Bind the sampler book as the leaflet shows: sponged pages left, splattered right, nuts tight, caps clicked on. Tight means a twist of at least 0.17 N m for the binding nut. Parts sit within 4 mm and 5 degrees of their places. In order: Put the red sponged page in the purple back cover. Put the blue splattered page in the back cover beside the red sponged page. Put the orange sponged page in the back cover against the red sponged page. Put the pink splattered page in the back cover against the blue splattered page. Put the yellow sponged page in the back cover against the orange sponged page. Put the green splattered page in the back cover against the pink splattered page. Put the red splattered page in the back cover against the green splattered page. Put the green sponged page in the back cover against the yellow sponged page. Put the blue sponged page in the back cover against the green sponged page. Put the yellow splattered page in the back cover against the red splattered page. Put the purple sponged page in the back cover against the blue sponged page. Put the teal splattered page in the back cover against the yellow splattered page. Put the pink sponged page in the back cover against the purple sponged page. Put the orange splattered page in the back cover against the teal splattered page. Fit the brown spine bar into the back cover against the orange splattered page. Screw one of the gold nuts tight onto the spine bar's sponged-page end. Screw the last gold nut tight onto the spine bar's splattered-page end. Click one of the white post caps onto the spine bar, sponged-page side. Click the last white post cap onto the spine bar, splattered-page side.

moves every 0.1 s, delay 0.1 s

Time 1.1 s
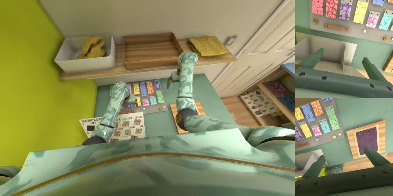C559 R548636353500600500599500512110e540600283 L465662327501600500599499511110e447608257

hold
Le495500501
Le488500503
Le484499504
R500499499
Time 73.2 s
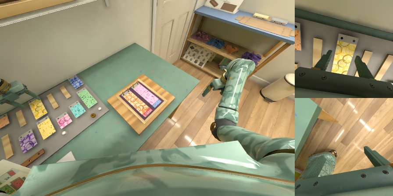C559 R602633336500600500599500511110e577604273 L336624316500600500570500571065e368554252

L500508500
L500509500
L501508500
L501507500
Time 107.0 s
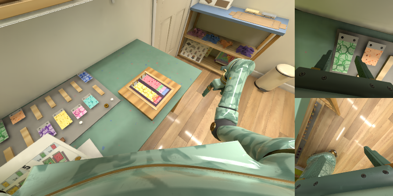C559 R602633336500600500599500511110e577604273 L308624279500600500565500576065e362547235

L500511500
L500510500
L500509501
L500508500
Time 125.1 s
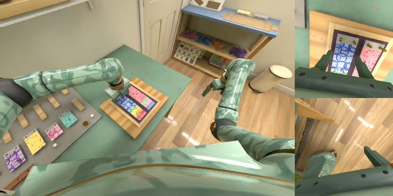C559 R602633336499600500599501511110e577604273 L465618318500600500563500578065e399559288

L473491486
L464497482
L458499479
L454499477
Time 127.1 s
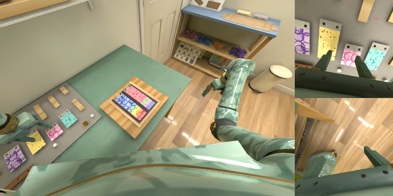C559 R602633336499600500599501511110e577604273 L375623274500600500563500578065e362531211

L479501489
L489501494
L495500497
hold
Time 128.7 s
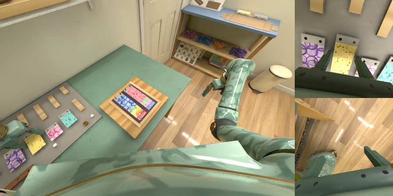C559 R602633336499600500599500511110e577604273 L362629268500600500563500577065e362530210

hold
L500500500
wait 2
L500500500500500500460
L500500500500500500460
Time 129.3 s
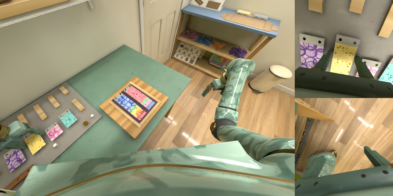C559 R602633336500600500599500511110e577604273 L362630268500600500563500577065e362531210

L500500500500500500460
L500500499500500500490
L501498499500500500490
L501493500500500500490
L501486501
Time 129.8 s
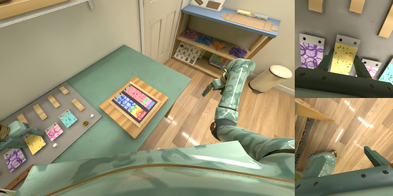C559 R602633336500600500599500511110e577604273 L362630268500600500563500577057e362531210

L506480503
L512477506e502497494
L524483513e499503503
L535489520e497510514
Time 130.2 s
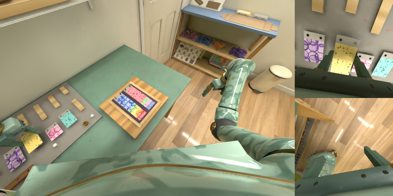C559 R602633336500600500599500512110e577604273 L365622270500600500563500577057e363528208

Re499499500 L542493524
L546493526
L547491527
L547492527
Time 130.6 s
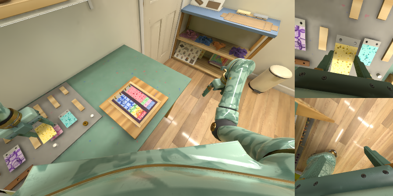C559 R602633336500600500599500511110e577604273 L382618280500600500563500577057e361534216

L547493528
L548493528
L547494527e508519548
L547496526e512517550
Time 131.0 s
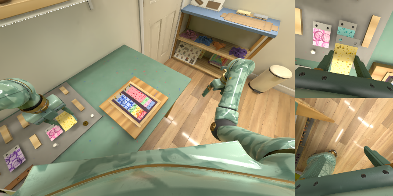C559 R602633336500600500599500511110e577604273 L403615292500600500563500577057e361545234

L547497527
L548499527
L548500527
L548500527
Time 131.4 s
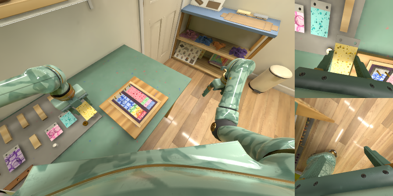C559 R602633336500600500599500512110e577604273 L424614303500600499563501577057e369552256

L547499527
L547499527
L547500527
L547501527
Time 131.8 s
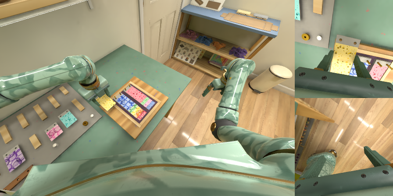C559 R602633336500600500599500511110e577604273 L442614314500600499563501577057e383556277

L547500527
L547501526501499499500
L543502525e544505521
L539502523e541506516
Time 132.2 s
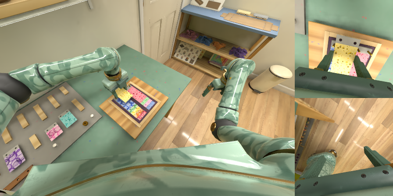C559 R602633336500600500599500511110e577604273 L463614326499600499563501577057e403556291

L528501516
L517501510
L507500505
hold
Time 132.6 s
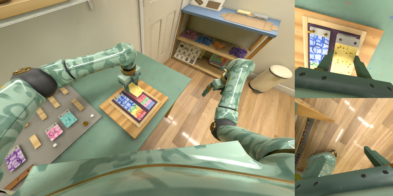C559 R602633336499600500599501511110e577604273 L479615335500600499563501578057e416558297

hold
hold
L498500498
L497501496
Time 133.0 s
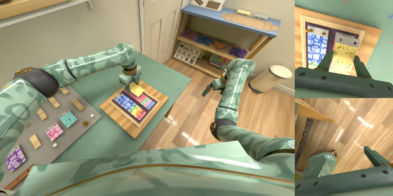C559 R602633336499600500599501511110e577604273 L479615335500600500563500578057e417558297

L497501496500501500500
L498501496
L499502497
L500503499
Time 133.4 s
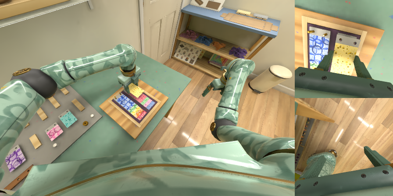C559 R602633336499600500599501511110e577604273 L478616334500600500564500577057e415559296

L500504500
L500505500
L500506499
L500507499
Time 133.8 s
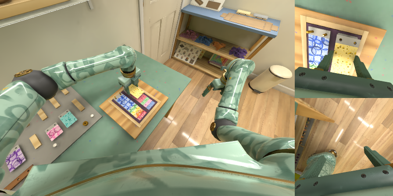C559 R602633336499600500599500511110e577604273 L478618334500600500563500577057e416560296

L500508499
L500508500
L500506500
L500504499
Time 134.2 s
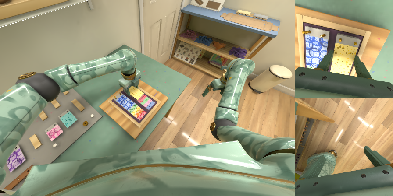C559 R602633336499600500599500511110e577604273 L478621334500600500563500577057e416562295

L500502499
hold
hold
L500500500500500500510
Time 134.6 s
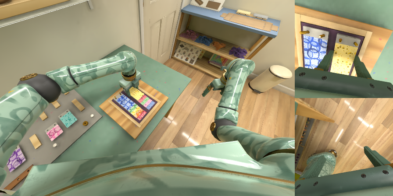C559 R602633336499600500599500511110e577604273 L478622333500600500563500577057e416563295

L500500500500500500508
hold
hold
L500498499
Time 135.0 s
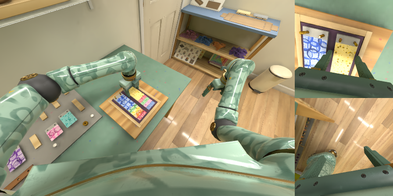C559 R602633336499600500599501511110e577604273 L478623334500600500563500577065e416563295

L499492499
L498486499
L492482494
L484481489
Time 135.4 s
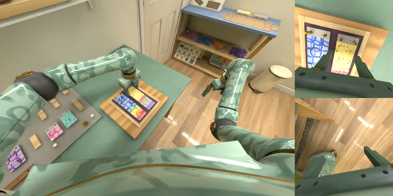C559 R602633336499600500599501511110e577604273 L477618333500600500564500577065e415561296

L472488481
L462496474
L456499470e456500475
L454499468e456500470
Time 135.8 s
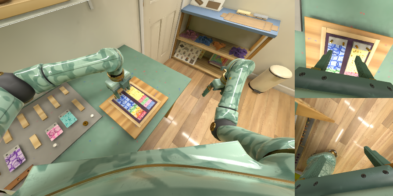C559 R602633336499600500599501511110e577604273 L464614324501600500564499577065e402557291

L453499467e457498466
L454500468
L453501468
L453501468499500501500
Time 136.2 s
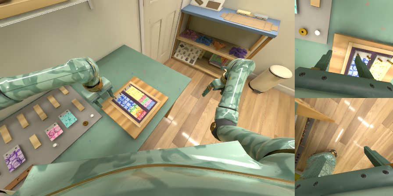C559 R602633336499600500599501511110e577604273 L444614311501600501564499577065e383556276

L453503467
L454505467
L454506468
L454508469
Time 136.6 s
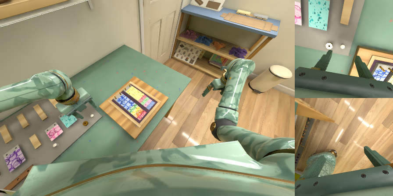C559 R602633336499600500599501511110e577604273 L423615297500600500564500577065e368552255

L455508469
L454508468
L454507468
L454506469
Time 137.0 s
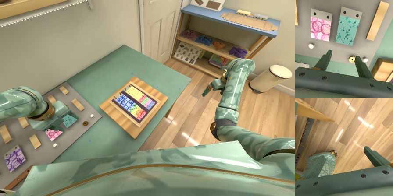C559 R602633336499600500599501511110e577604273 L403619283500600500564500577065e361544231

L454505469
L454504469
L455503469
L455503468
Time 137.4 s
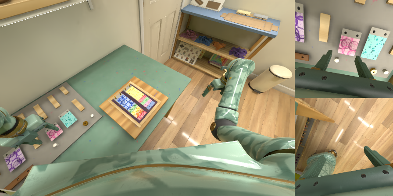C559 R602633336499600500599501511110e577604273 L383622270500600500563500577065e362531212

L454502469e509483473
L454502469e509488476
L458503471
L462503474
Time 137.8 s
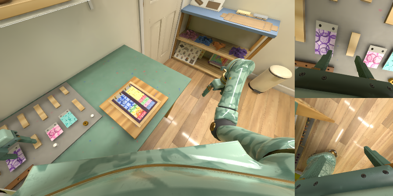C559 R602633336499600500599501511110e577604273 L363623257500600500563500577065e365523200

L472501481
L483500488
L493500494
hold
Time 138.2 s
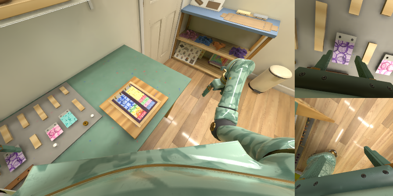C559 R602633336499600500599501511110e577604273 L352624249500600500563500577065e367521197

hold
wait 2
L500503500
L499506500
L499509500
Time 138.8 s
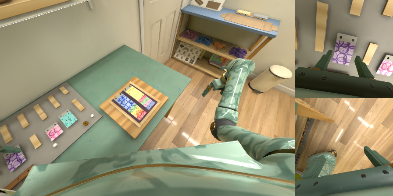C559 R602633336500600500599500511110e577604273 L352624249500600500563500577065e367521197

L500510499
L500508499
L500506500
L500506500
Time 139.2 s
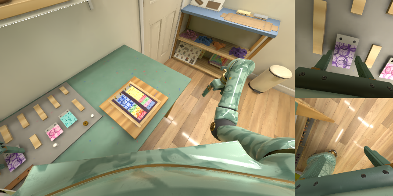C559 R602633336499600500599500511110e577604273 L352628249500600500563500577065e366523199

L500506500
hold
hold
hold
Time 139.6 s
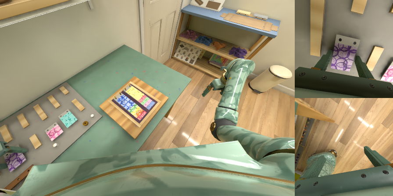C559 R602633336500600500599500511110e577604273 L352631249500600500563500577065e366524200

L500500499500500500460
L500500499500500500460
L500499500500500500460
L500499500500500500490
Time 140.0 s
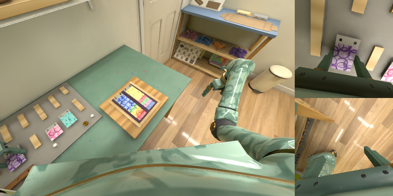C559 R602633336500600500599500511110e577604273 L352631249500600500563500577057e366524200

L500496500500500500490
L500490500500500500490
L503483501e505496489
L508478504
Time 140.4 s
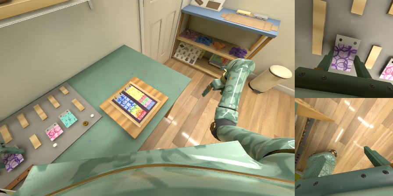C559 R602633336499600500599500511110e577604273 L352628249500600500563500577057e366522199

L517479510
L528486517
L537492523
L543493527
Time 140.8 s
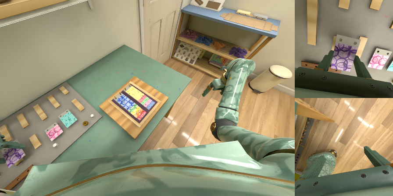C559 R602633336500600500599500511110e577604273 L361620255499600500563500577057e367520197

L545492528
L546492527e491516520
L546492527e491521525
L546492529e491525532
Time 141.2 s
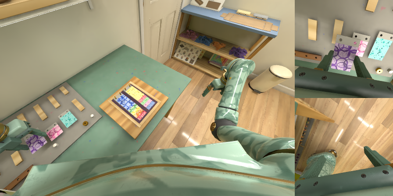C559 R602633336500600500599500511110e577604273 L379617265500600500563501577057e364524205

L546494529
L546495528
L546497528
L547499528500499500500
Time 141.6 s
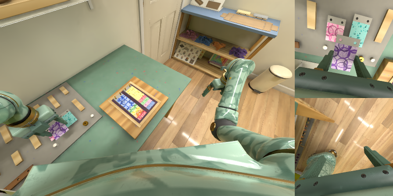C559 R602633336500600500599500511110e577604273 L401614279500600500564500577057e361536220

L547500528
L546499529
L546499528501500499500
L546500528e524518553
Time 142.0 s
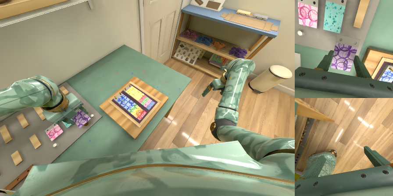C559 R602633336500600500599500511110e577604273 L422614292500600499563501578057e364551244

L546500528
L547500528
L546501528
L546501528
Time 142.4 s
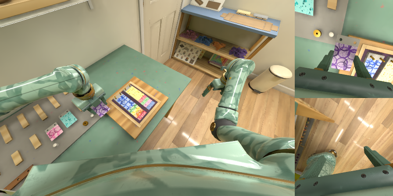C559 R602633336500600500599500511110e577604273 L442614304500600499563501578057e377558267

L544501526
L541501525
L533502520e531506522
L522501513e521506513
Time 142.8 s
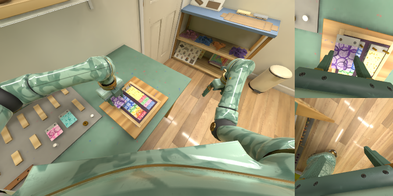C559 R602633336500600500599500511110e577604273 L459615314500600499563501578057e393561284

L511500507
hold
L500500500
hold
hold
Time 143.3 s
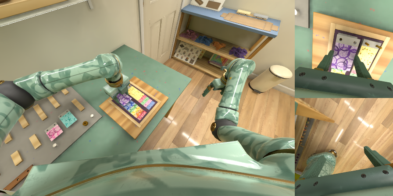C559 R602633336500600500599500511110e577604273 L466615318500600500563500578057e399562288

L500502499
L500504499
L500505500
L500506500
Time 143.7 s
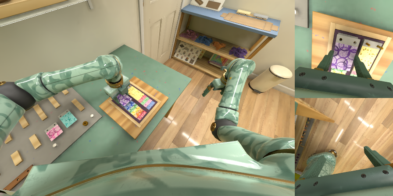C559 R602633336499600500599500511110e577604273 L466616318500600500563500578057e399562287

L500508500
L500509499
L500509499
L500508500
